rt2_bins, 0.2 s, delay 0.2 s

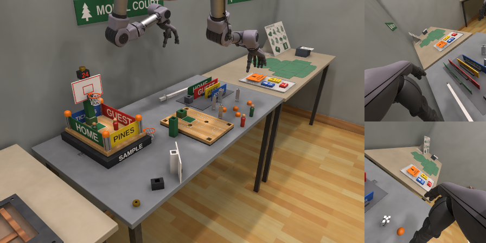R 618 -137 231, 0 0 -100, 100 0 0, 96, tips 15 -12 123, 26 105 124, 5 106 125, -16 106 122, -40 102 103. L 419 321 337, 0 0 -100, -100 0 0, 96, tips 15 12 123, 26 -105 124, 5 -106 125, -11 -40 66, -27 -37 60. Base. Camera -876 -798 753, 68 54 -49, 62 -78 1

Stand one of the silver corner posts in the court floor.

0 128 128 128 128 128 128 0 128 128 128 128 128 128 128 128 128 128 128 128 128 128 128 128 128 128 128 128 128 0 128 128 128 128 128 128 128 128 128 128 128 128 128 128 128 131 100 135
